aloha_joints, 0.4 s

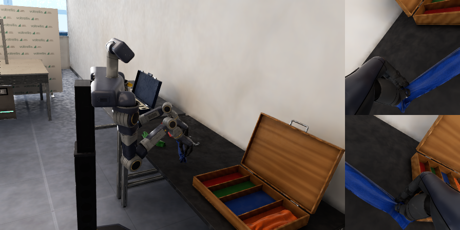R joints -49 18 23 106 -23 -88 26, 468 -49 988, 1 5 -100, 99 -12 0, 0, tips 15 36 125, 21 51 126, 4 51 125, -12 47 122, -28 49 110. L joints 28 23 -36 103 20 -83 -1, 509 145 988, -1 -6 -100, -96 29 -1, 0, tips 15 -36 125, 21 -51 126, 4 -51 125, -13 -47 121, -28 -50 110. Torso joints 687. Base. Camera -82 -1466 1799, 28 89 -35, 96 -27 8
[0.488, 0.400, -0.627, 1.792, 0.348, -1.455, -0.020, 0.00, 0.015, -0.036, 0.125, 0.021, -0.051, 0.126, 0.004, -0.051, 0.125, -0.013, -0.047, 0.121, -0.028, -0.050, 0.110, -0.849, 0.309, 0.406, 1.857, -0.401, -1.531, 0.446, 0.00, 0.015, 0.036, 0.125, 0.021, 0.051, 0.126, 0.004, 0.051, 0.125, -0.012, 0.047, 0.122, -0.028, 0.049, 0.110, 0.687, 0.000, 0.000, 0.000]

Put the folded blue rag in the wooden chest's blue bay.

[0.484, 0.408, -0.627, 1.779, 0.350, -1.451, -0.018, 0.00, 0.018, -0.062, 0.114, 0.019, -0.036, 0.120, 0.005, -0.045, 0.122, -0.013, -0.048, 0.122, -0.028, -0.049, 0.110, -0.844, 0.315, 0.409, 1.847, -0.398, -1.527, 0.440, 0.00, 0.018, 0.063, 0.114, 0.020, 0.037, 0.120, 0.005, 0.046, 0.122, -0.012, 0.047, 0.122, -0.028, 0.048, 0.110, 0.687, 0.023, 0.001, -0.064]
